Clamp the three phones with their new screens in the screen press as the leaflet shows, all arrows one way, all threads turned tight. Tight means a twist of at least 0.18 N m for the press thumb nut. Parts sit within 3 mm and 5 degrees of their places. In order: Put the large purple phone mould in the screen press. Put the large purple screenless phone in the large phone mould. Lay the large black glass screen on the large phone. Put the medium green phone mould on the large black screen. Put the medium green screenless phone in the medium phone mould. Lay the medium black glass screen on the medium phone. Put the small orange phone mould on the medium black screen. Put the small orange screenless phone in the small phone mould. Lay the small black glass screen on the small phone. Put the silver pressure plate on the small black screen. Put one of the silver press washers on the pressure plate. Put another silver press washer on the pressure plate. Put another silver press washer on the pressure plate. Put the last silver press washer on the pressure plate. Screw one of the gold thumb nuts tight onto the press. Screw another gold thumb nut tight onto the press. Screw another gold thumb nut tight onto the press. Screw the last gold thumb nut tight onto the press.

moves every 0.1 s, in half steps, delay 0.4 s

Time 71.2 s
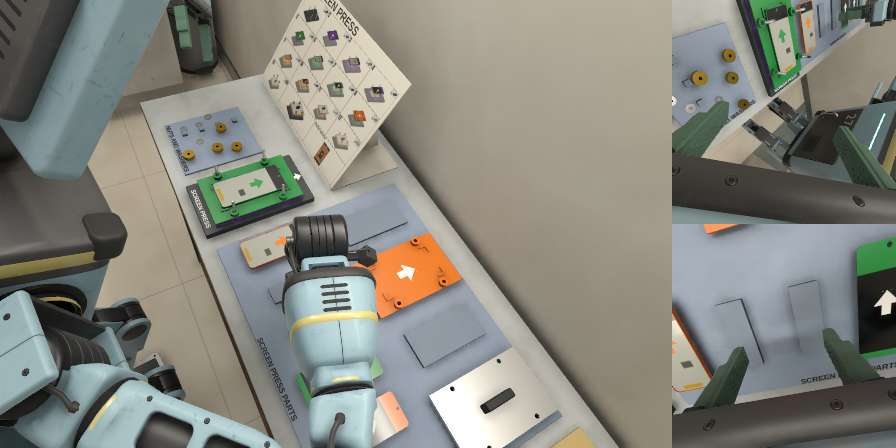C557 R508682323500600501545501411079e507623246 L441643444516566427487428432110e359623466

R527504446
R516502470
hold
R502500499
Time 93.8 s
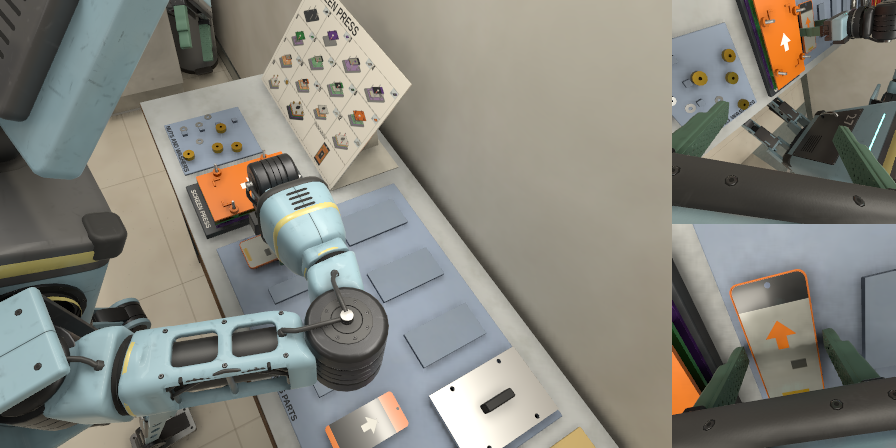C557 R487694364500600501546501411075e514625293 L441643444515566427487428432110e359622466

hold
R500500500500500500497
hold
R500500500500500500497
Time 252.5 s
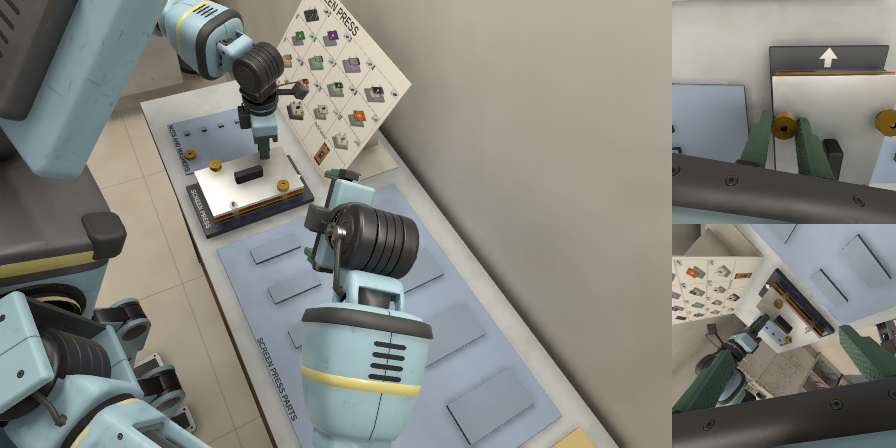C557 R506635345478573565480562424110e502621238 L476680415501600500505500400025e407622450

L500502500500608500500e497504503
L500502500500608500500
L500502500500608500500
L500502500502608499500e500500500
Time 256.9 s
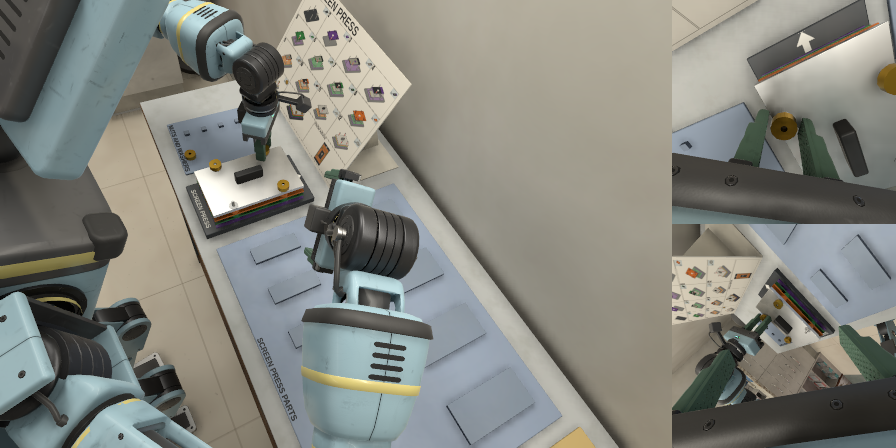C557 R507635344478573565480562424110e502621238 L476681415500600500492500400032e407622450

L502500499499394498500
L500504500498394501500e502496499
L500498500498394501500
L500498500500400500500e497488500
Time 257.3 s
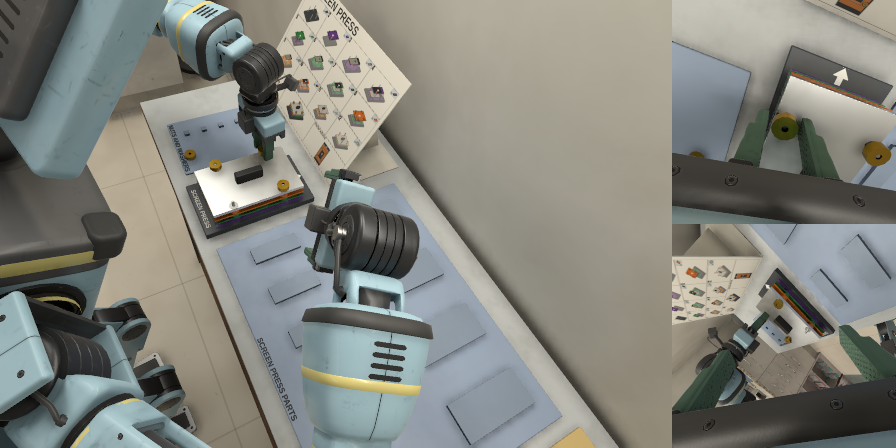C557 R507634345479573565480562424110e502620238 L476680415501600501572500431032e407620450

L500498500500438500500
L500500500500478500500
L500502500500496500500
L500500500500500500494
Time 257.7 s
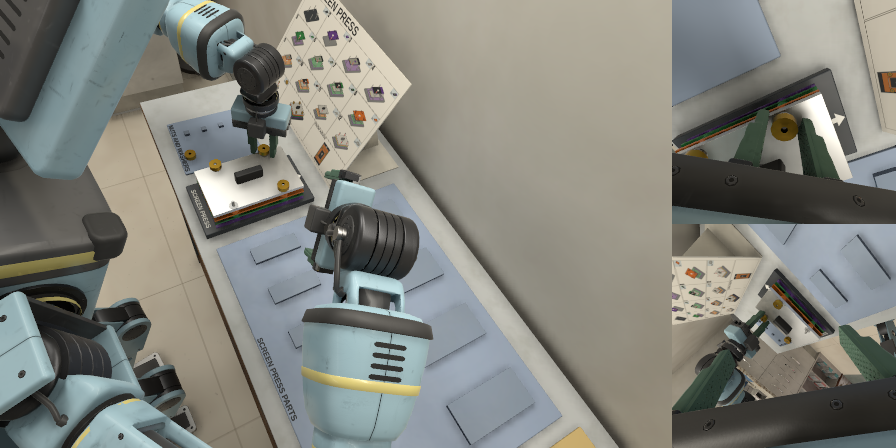C557 R507635344478573565480562424110e502621238 L476681415500600500600500500032e407619450

hold
hold
L500500500500500500494
hold
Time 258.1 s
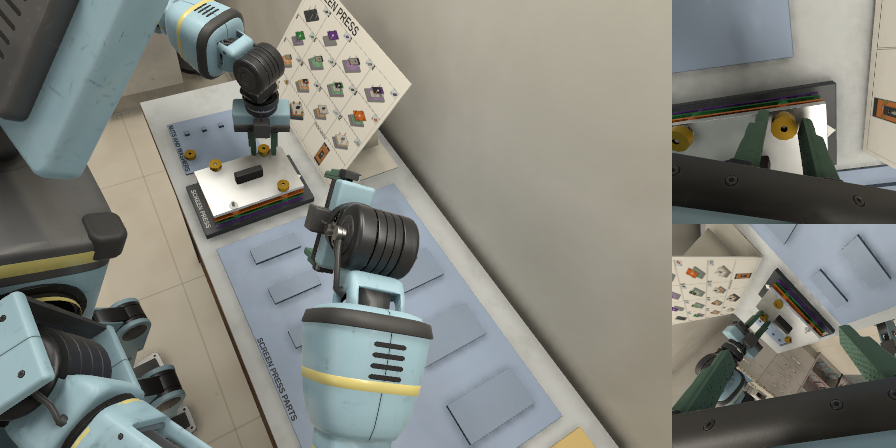C557 R507635345478573565480562424110e502621238 L476681415500600500599500510031e407618449

L498500501500500500494
L498500501500508500500
L498500501500544500500
L500500500500584500500
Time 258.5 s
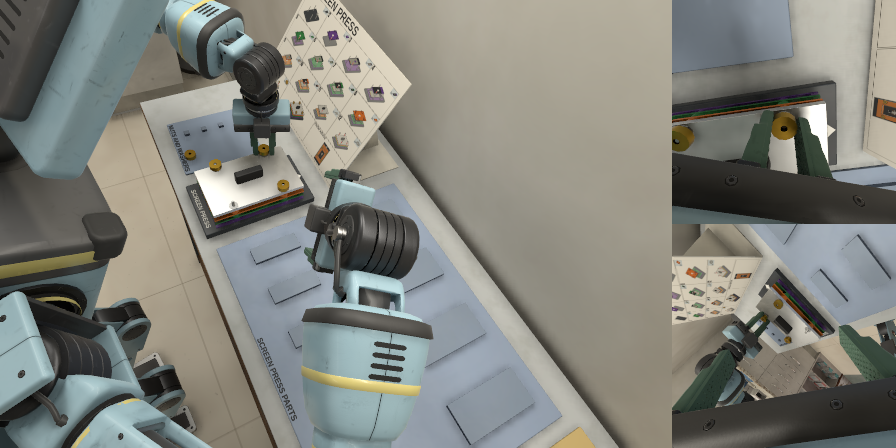C557 R507635345478573565480562424110e502621238 L476681415500600500599500510024e407618449

L500500500500604500500e498504501
L500500500500606500500
L500500500500606500500
L500500500500606500500e498502501
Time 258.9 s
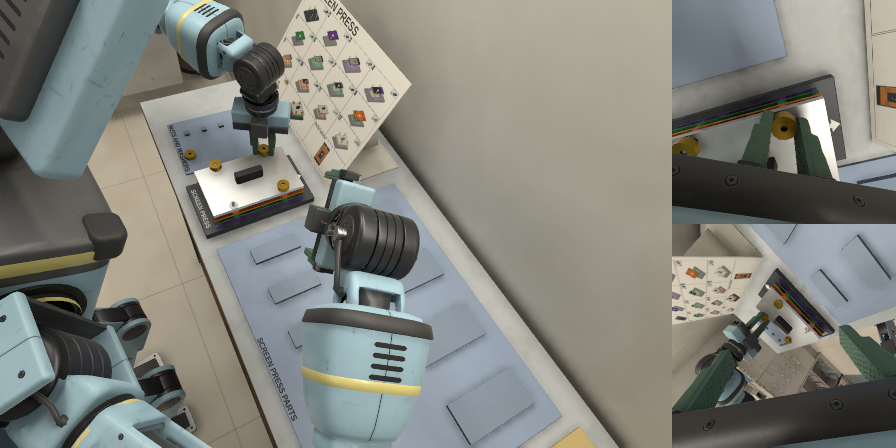C557 R507635344478573565480562424110e502621238 L476681415500600500598500479023e407620450

L500500500502608499500
L500500500502608499500
L500500500500608500500
L500500500500608500500e500502500
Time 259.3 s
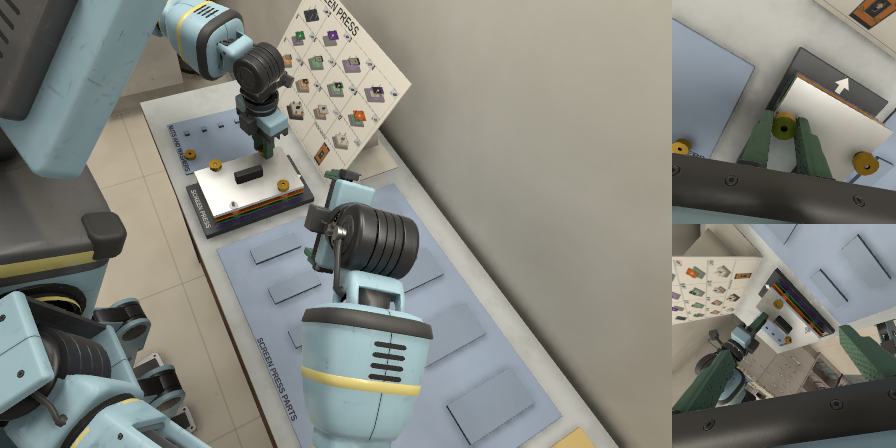C557 R507635345478573565480562424110e502621238 L476681415500600500562500422023e407621450

L500500500500608500500
L500500500500608500500
L500500500502608499500e498502501
L500500500502606499500
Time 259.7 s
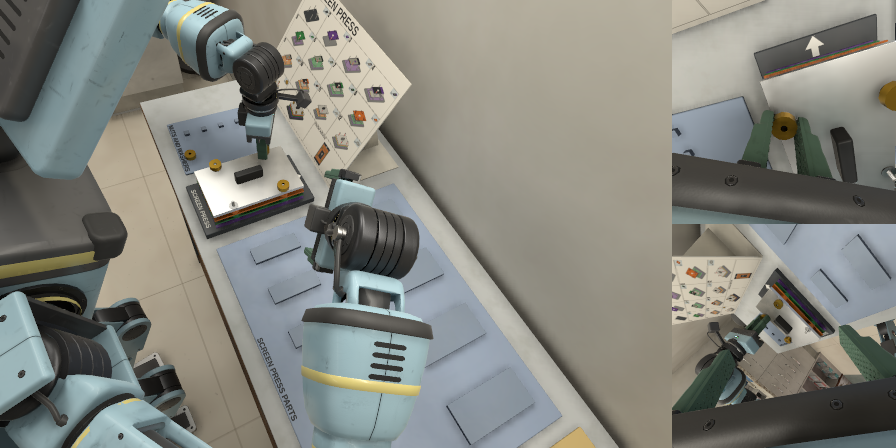C557 R507635345478573565480562424110e502621238 L476681415500600500487500401023e407622450

L500500500502606499500
L500500500502608499500e498502501
L500500500502608499500
L500500500502608499500
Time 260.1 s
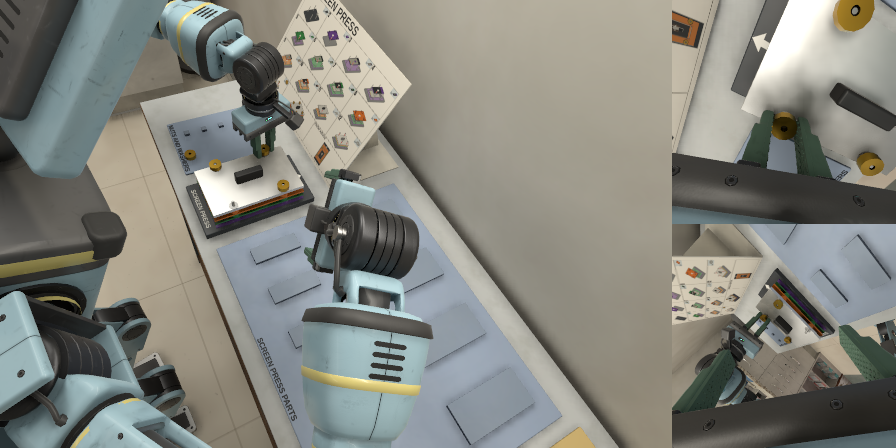C557 R507635345478573565480562424110e502621238 L476681415500600500420500440023e407623450

L500500500502608499500
L500500500502608499500e500500500
L500500500500606500500
L499500498500606500500
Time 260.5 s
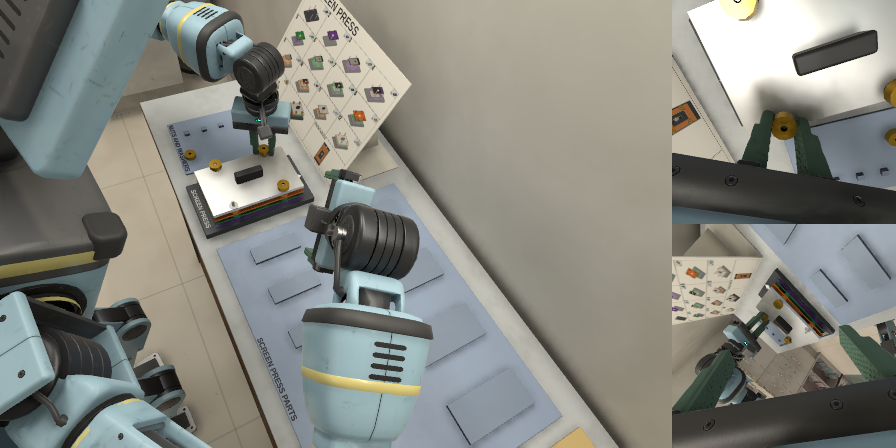C557 R507635344478573565479562424110e502621238 L476681415500600500403500524023e407624450

L499500498502608499500e498500501
L497500500502608499500
L498500501500608500500
L498500501501600502500e502502499
